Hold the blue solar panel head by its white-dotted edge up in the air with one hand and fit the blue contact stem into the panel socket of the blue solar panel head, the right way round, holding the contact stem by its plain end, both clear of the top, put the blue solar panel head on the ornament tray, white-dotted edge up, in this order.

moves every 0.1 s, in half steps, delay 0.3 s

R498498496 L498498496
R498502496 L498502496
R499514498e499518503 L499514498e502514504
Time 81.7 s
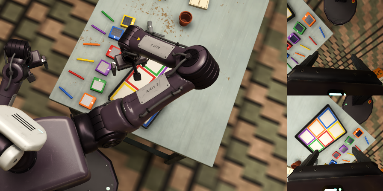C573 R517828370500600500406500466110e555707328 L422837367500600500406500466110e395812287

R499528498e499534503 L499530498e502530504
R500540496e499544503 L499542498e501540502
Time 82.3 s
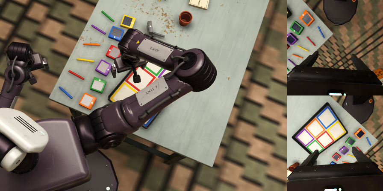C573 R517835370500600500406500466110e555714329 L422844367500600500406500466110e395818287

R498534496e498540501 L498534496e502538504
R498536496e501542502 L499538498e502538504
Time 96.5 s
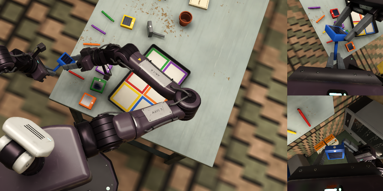C573 R455845380414552500466444424059e565789325 L441850372548587510555478420009e351766320

L501496497521488517500
L499496498518488514500
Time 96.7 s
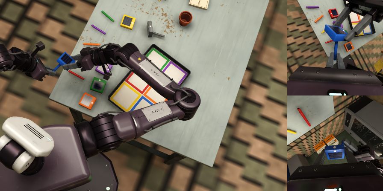C573 R455845381414551500467444424059e564789325 L441850372549587510555478420009e351766320

L500496500514492511500
L500498500504500500500
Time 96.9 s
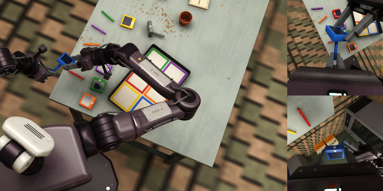C573 R455845380414551499467444424059e564789325 L441850372542589518560488421009e352764320

L502496499494506492500
L502496499494504492500
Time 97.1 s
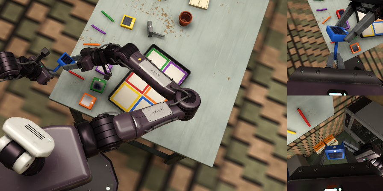C573 R455845380414551499467444424059e564790325 L441850372536590526564496423009e353763321

R499498494 L502496499497502495500
hold
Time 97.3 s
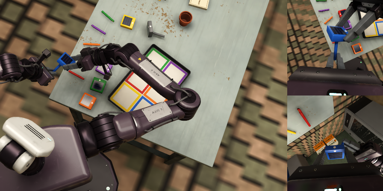C573 R455845380414551499467444424059e564790325 L441850372535590528565499424009e353762321

hold
L505494502
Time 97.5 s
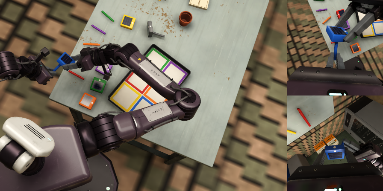C573 R455845381414551500467444424059e564790325 L441850372538589524563494423009e353763321

L509490505
L512488507
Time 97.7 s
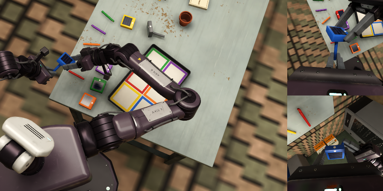C573 R455845381414551500467444424059e564789325 L441850372539589524563493422009e352763321

L515488508502500499500
L516488510
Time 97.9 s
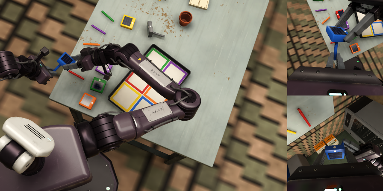C573 R455845381414551500467444424059e564789325 L441850372538589524563493422009e353763321

L516486510
L515486508
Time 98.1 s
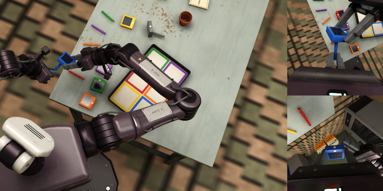C573 R456845381414551500466444424059e565789325 L442850373538590523563493423009e354763321

L511488506
hold
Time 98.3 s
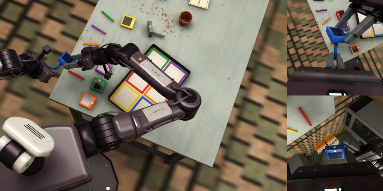C573 R456845382414551501466444424060e565788325 L442849373537590523563494423009e355763322

hold
L506494499
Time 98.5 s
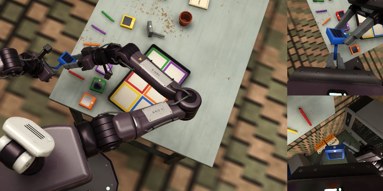C573 R456845381414551501466444424060e565788325 L443849374537590523563494423009e355762322

L499498494
L494500492
L491502491
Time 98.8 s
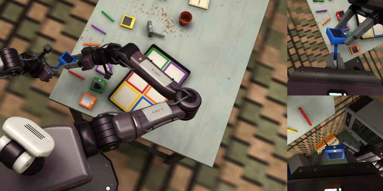C573 R456845382414551501466444424059e565788325 L443849374537590523563494423009e356762323

L494502492
L495500494
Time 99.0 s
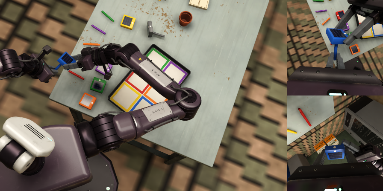C573 R456845381414551500467444424059e565789325 L443849373538590523563494423009e355763322

hold
L496500495
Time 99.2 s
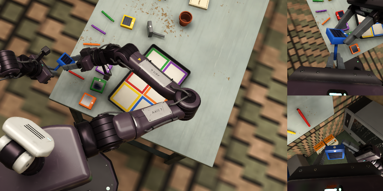C573 R455845380414551499467444424059e564789325 L442850372538589524563494422009e353763321

hold
hold
L496498497
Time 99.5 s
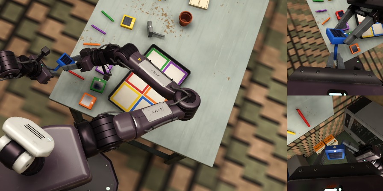C573 R455845380414551499467444424059e564790325 L442850372539589524563494422009e353763321

L499496498500500500521
hold
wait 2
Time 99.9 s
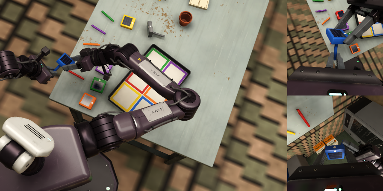C573 R455845380414551499467444424059e564790325 L442850372539589524563494422009e353763321

L499498498
hold
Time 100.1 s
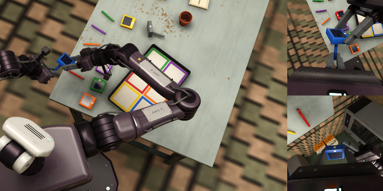C573 R455845380414551499467444424059e564790325 L442850372538589524563494422013e353763321

L498496496
L491482491
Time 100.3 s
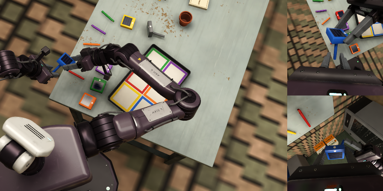C573 R455845380414552499467444424059e564789325 L442849372538589524563494422030e353763321

L483464488
L477448484
